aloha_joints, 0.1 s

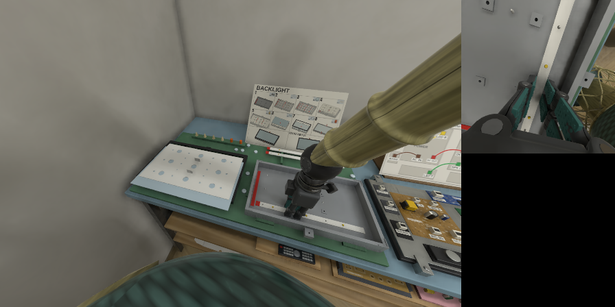R joints 161 -4 30 138 -14 -24 120, 448 -13 38, 1 1 -100, -97 -23 -1, 19. Torso joints 486. Base. Head 30 42. Camera 123 41 521, 64 37 -67, 50 -87 0
[2.809, -0.076, 0.523, 2.400, -0.252, -0.413, 2.086, 0.17, 0.486, 0.000, 0.000, 0.000, 0.521, 0.733]

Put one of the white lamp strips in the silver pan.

[2.805, -0.073, 0.522, 2.398, -0.251, -0.419, 2.083, 0.29, 0.486, 0.000, 0.000, 0.000, 0.521, 0.733]
